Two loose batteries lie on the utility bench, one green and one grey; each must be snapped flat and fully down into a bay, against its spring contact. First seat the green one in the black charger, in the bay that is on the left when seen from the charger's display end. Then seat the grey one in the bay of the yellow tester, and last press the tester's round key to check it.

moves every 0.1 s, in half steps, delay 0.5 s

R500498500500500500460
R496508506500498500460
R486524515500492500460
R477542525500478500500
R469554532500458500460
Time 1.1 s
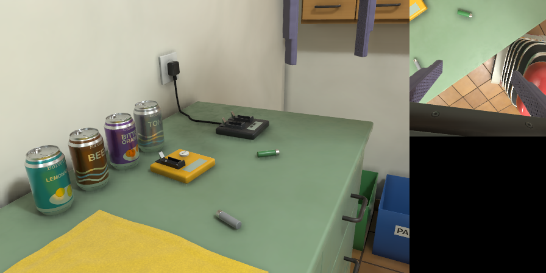C522 R552533417500600500597500525128

R466560536500440500460
R465560538500432500460
R467560537500430500462
R467560537501430502500
R466560536501430502500
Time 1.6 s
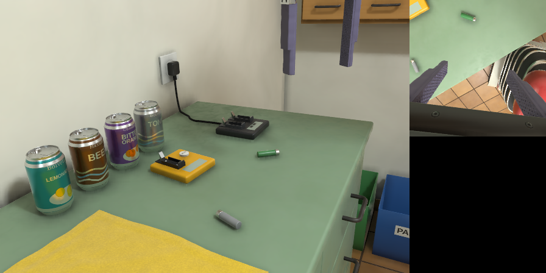C522 R548540420500600500593500536106

R466560536501428502500
R468560535500428500500
R469560532500430500500
R474564528501438502500
R479564525501448502500
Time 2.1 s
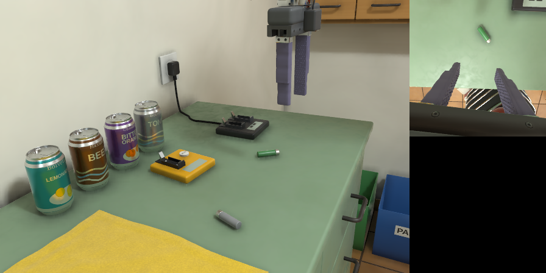C522 R540556430500600500555500584061

R486556515501466502500
R492544507501482502500
R498526501
hold
hold
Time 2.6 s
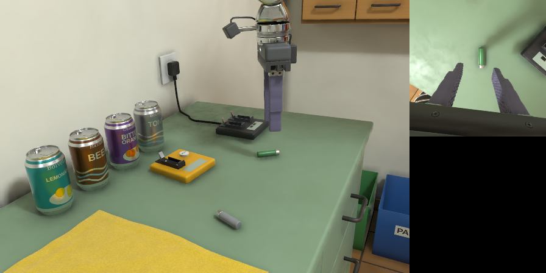C522 R532573439500600499497501600054

hold
hold
hold
hold
R500496500
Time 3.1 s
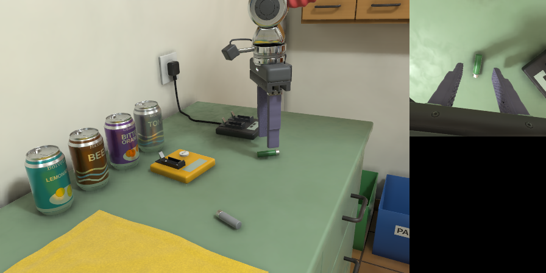C522 R530582440500600500485500599054

hold
R500496500
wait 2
R499508498500500500474
R497518499
R497526499500502500500
R497526499
R497524499
R498520501
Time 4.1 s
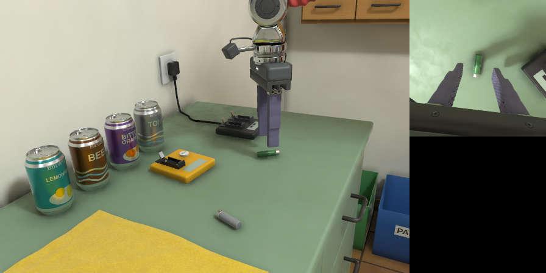C522 R530581440500600500485500599054

R500512500
R502506499
hold
R500500500
R500498500500500500472
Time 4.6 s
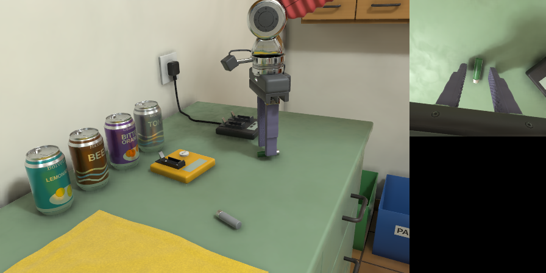C522 R530588440500600500486500599037

hold
hold
hold
hold
hold
hold
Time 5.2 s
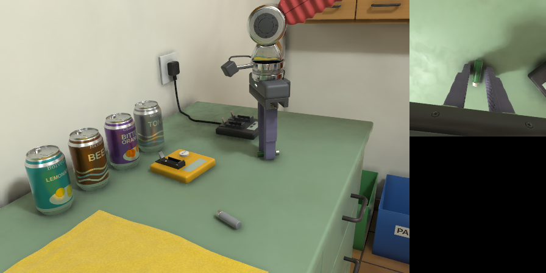C522 R530590440500600500486500599028

hold
hold
hold
R500476500
R499452503500504500500
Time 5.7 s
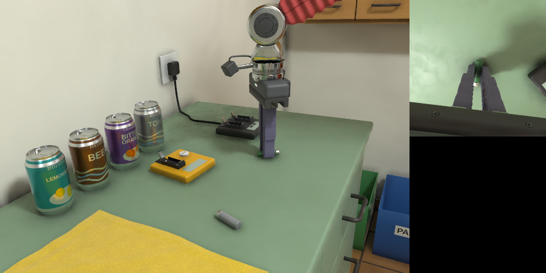C522 R530590440500600500486500599013

R491428516499514504500
R481424536501528508500
R466446572500542513500
R454476597502554516500
R450496609502558518500
R451500607506554517500
R457502594507544514500
